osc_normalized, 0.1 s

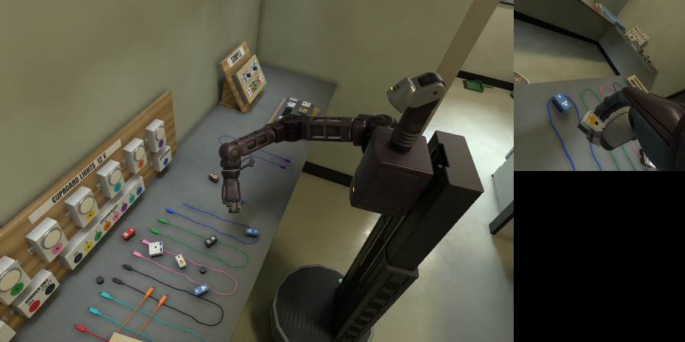R 494 64 117, 0 0 -100, -38 93 0, 18, tips 13 24 104, 20 55 105, 6 54 105, -8 34 48, -18 34 43. Base. Camera 324 784 1026, 10 -71 -70, -97 -24 10

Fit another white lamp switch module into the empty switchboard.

[-0.003, 0.001, 0.000, 0.000, 0.000, 0.000, 0.93, 0.000, 0.000, 0.000, 0.000, 0.000, 0.000, 0.000, 0.000, 0.000, 0.001, 0.008, -0.008, -0.003, 0.011, -0.009, 0.000, 0.000, 0.000]
